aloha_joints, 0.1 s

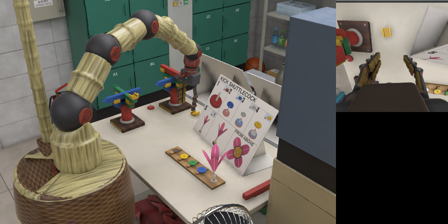R joints -29 49 23 54 8 53 12, 682 397 108, -5 10 -99, 21 -97 -11, 74. Torso joints 291. Base. Camera -177 -1082 983, 40 79 -47, 88 -47 -3
[-0.506, 0.859, 0.394, 0.949, 0.143, 0.930, 0.207, 0.56, 0.291, 0.000, 0.000, 0.000]

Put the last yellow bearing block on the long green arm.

[-0.490, 1.004, 0.327, 0.808, 0.144, 0.983, 0.116, 0.56, 0.291, 0.000, 0.000, 0.000]
